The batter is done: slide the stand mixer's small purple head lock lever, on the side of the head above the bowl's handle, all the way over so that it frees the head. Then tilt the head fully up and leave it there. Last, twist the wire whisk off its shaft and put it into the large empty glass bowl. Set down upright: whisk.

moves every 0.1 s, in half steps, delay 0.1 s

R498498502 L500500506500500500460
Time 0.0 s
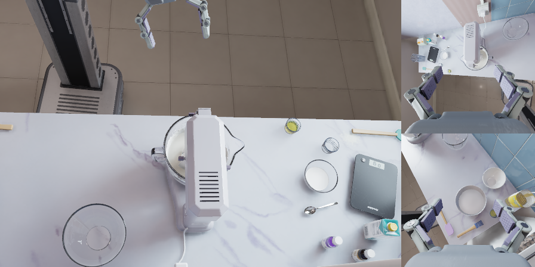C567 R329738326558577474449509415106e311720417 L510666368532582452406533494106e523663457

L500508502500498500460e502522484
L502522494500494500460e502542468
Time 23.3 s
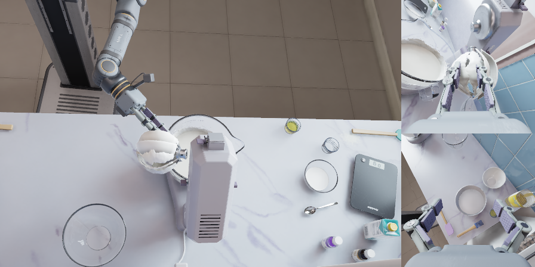C567 R329738326557577474449509415106e311720417 L502748349571519432470421447031e475743469

L462518462478496542500
L462520460480496544500
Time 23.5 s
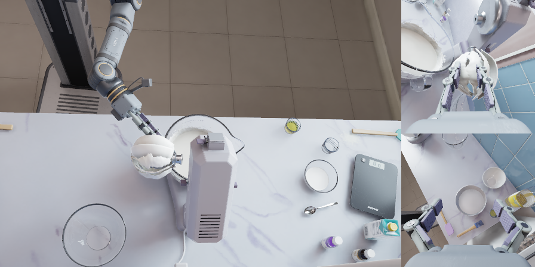C567 R329738326557577474449509415106e311720417 L499750344568524431484413453031e469745464

L460522458482494544500
L458522456482494544500
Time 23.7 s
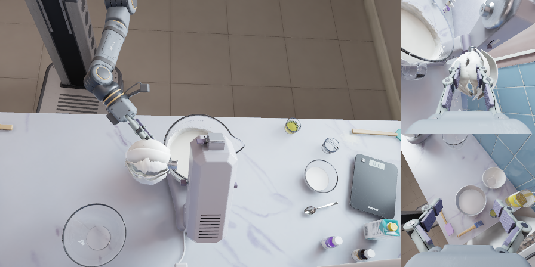C567 R329738326557577474449509415106e311720417 L495752341566530431496410457031e465746461

L456524454484494544500
L454526452484494544500
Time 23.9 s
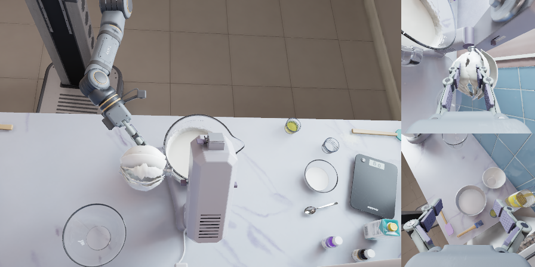C567 R329738326557577474449509415106e311720417 L493754337564533431506408461031e463746459

L454526452486494546500
L452528452486494546500
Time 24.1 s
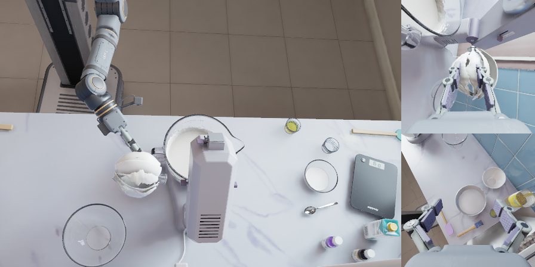C567 R329738326557577474449509415106e311720417 L488757332560540431522409466031e459746452

L452528452488494546500
L448530452488494546500
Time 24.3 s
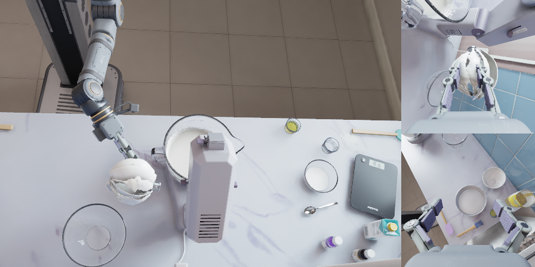C567 R329738326557577474449509415106e311720417 L485759329557544430532410469031e458746450

L448530450490494546500
L448530452490492546500
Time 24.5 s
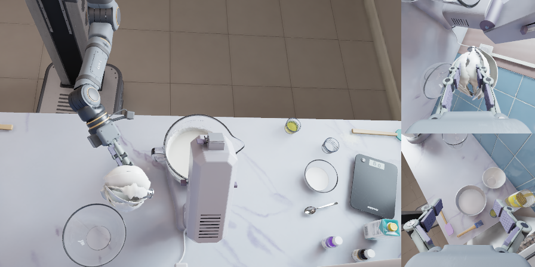C567 R329738326557577474449509415106e311720417 L479763323550551430547416473031e454745444

L448530452492492546500
L448532454492492546500
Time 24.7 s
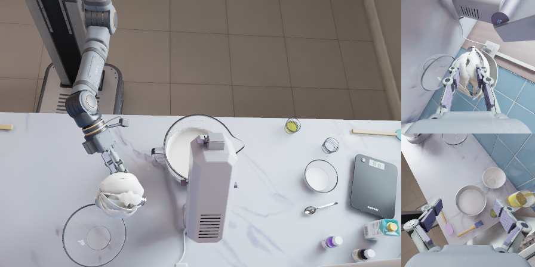C567 R329738326557577474449509415106e311720417 L476765320546554430556421476031e453745442

L448532456492492546500
L452534458492490546500
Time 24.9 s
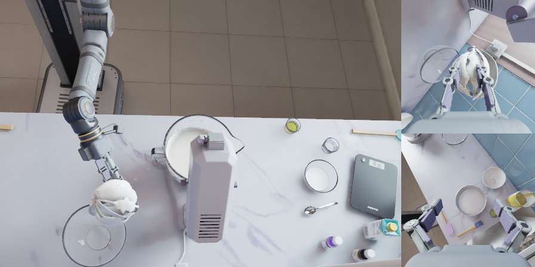C567 R329738326557577474449509415106e311720417 L472768315540559430567429479031e452743438

L454534460494490546500
L456534462494488546500
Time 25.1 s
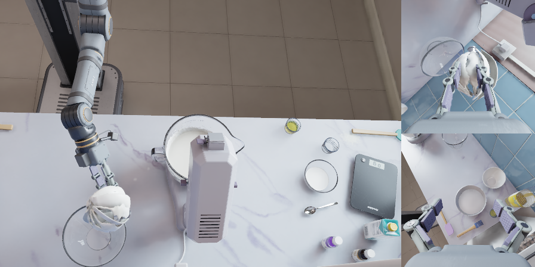C567 R329738326557577474449509415106e311720417 L467771311534562430577438482031e451742434

L458534464494488546500
L460532466494486546500
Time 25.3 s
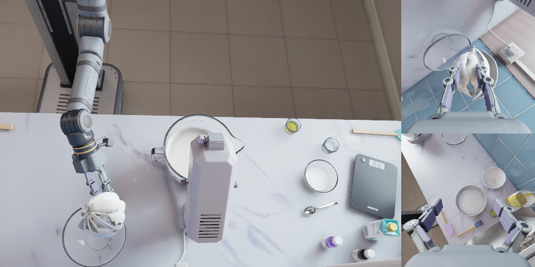C567 R329738326557577474449509415106e311720417 L463774308528566430585449486031e450740430

L464532470494486546500
L466532472494484546500
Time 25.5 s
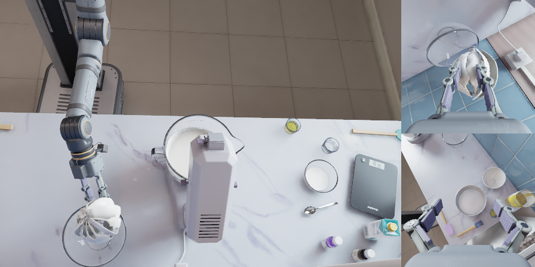C567 R329738326557577474449509415106e311720417 L460777304522568430592461490031e450739427

L470532476494482544500
L476530478496482542500
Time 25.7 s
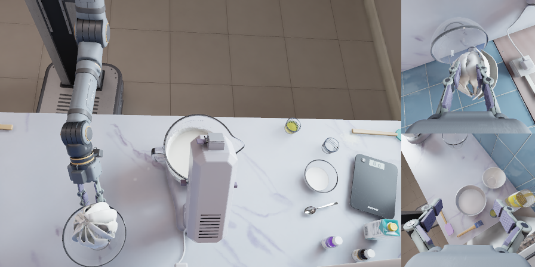C567 R329738326558577474449509415106e311720417 L457781302516570430596474495031e450737424

L480526482496482540500
L486520486496486532500
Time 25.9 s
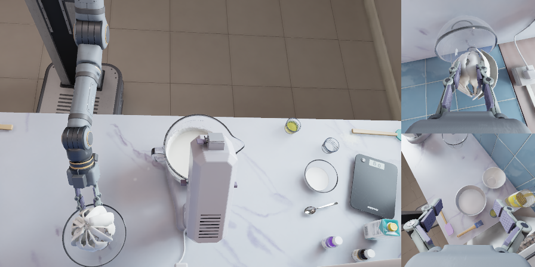C567 R329738326558577474449509415106e311720417 L455783299511571430599486501031e450736422

L490514492496488524500
L494506496498492514500
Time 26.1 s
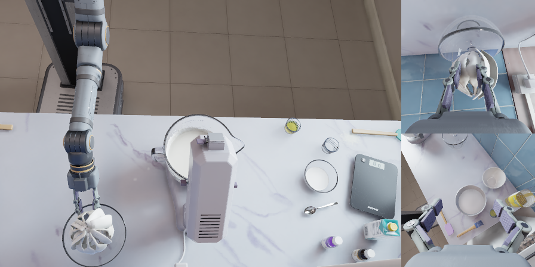C567 R329738326558577474449509415106e311720417 L453786298507571430600496505031e450734420

hold
hold
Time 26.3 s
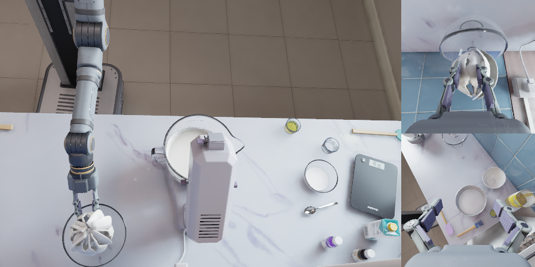C567 R329738326558577474449509415106e311720417 L453786297506571430600500508031e451734419

hold
hold
